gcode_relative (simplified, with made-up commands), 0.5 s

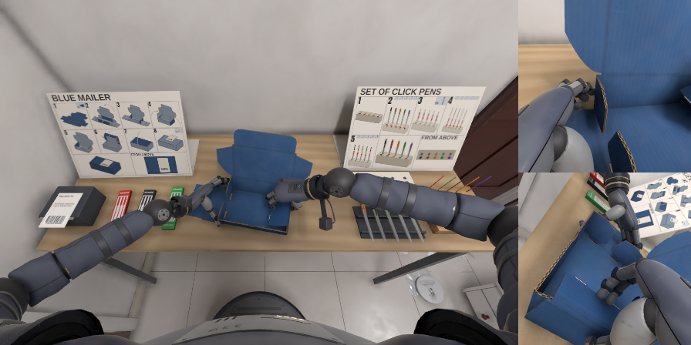R 431 -72 57, 11 9 -99, 21 97 12, 45, tips 13 11 125, 23 71 125, 7 71 124, -9 42 57, -22 41 52. L 464 108 19, -6 -73 -68, -99 14 -6, 96, tips 12 31 111, 21 -125 110, 4 -125 112, -13 -121 112, -29 -118 91. Base. Head 0 54. Camera 123 0 670, 58 0 -81, 0 -100 0

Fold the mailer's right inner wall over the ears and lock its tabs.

T1 G91 G1 X-0.7 Y-3.5 Z4.0 A7.1 B-1.4 C-2.0 S20.9
T1 M100 (thumb) 1.8 16.3 -3.0
T1 M100 (index) 0.1 -5.8 -1.0
T1 M100 (middle) -1.2 -5.7 -1.9
T1 M100 (ring) 0.2 -1.9 4.1
T1 M100 (little) 0.6 -1.3 4.1
T2 G91 G1 X-0.3 Y-1.6 Z0.7
T2 M100 (index) -0.1 0.1 1.0
T2 M100 (middle) 0.0 1.1 1.0
T2 M100 (ring) 0.1 1.8 0.7
T2 M100 (little) -0.6 1.6 1.6
